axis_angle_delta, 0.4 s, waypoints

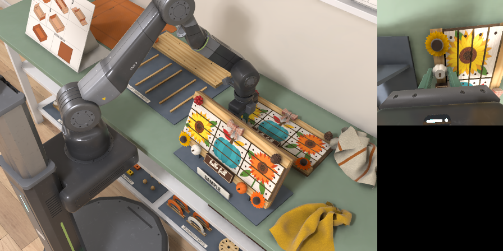R 526 -292 45, 0 -1 -100, 100 -2 0, 36. Base. Camera -407 -930 1229, 49 48 -73, 68 -73 -2

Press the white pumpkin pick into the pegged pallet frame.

position: 0.0 0.0 0.0; rotation: 0.65 0.76 -0.08 0.1; gripper: 4.6
base: 0.0 0.0 0.0
